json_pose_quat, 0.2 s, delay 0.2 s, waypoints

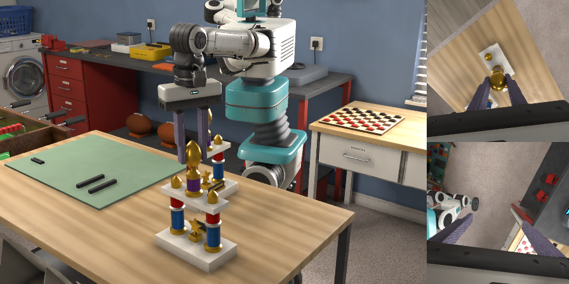R 138 -507 1093, 0 0 -100, 0 -100 0, 128. L -67 773 1104, 0 -1 -100, 66 75 -1, 39. Base. Camera -508 1646 1506, 38 -85 -35, -92 -40 -1
{"right": {"position": [0.138, -0.507, 1.093], "rotation": [0.000, -1.000, 0.000, 0.000], "gripper": 0.128}, "left": {"position": [-0.067, 0.773, 1.104], "rotation": [0.000, -0.352, -0.936, 0.003], "gripper": 0.039}, "base": [0.000, 0.000, 0.000]}

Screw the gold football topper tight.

{"right": {"position": [0.138, -0.506, 1.093]}, "left": {"position": [-0.068, 0.774, 1.104], "rotation": [0.001, -0.353, -0.936, 0.001], "gripper": 0.053}}
